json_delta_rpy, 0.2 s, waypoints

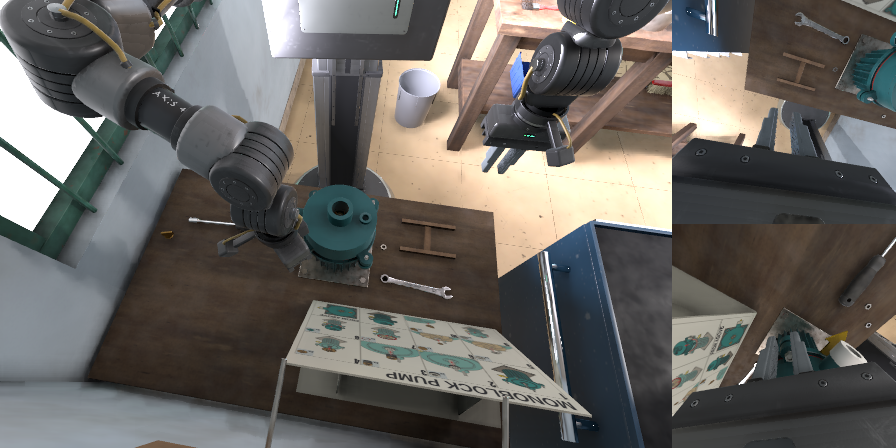R 540 -118 161, -5 6 -100, -81 -59 0, 19. L 408 259 282, -1 0 -100, -11 -99 0, 19. Base. Camera 770 -37 758, -45 1 -89, -1 100 1

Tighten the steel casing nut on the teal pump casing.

{"right": {"position": {"x": 9.4, "y": 4.6, "z": -0.1}, "rotation": {"roll": -3.9, "pitch": -2.7, "yaw": 0.1}}, "left": {"position": {"x": 1.0, "y": -1.1, "z": -0.3}, "rotation": {"roll": -0.2, "pitch": -0.1, "yaw": -0.1}}, "base": {"forward": 0.1, "left": 0.0, "turn_left": -0.1}}
